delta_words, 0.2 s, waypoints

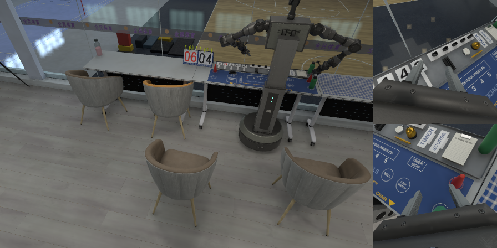R 1393 1377 2363, -29 80 52, 88 1 48, 68. L 742 1308 2724, 58 71 40, 58 -1 -82, 56. Base. Camera 2269, 0 67 74, 100 0 0

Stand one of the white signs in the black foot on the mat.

R left 15 down 11 away 58 tipnear 6 cw 7 tipright 3 L right 0
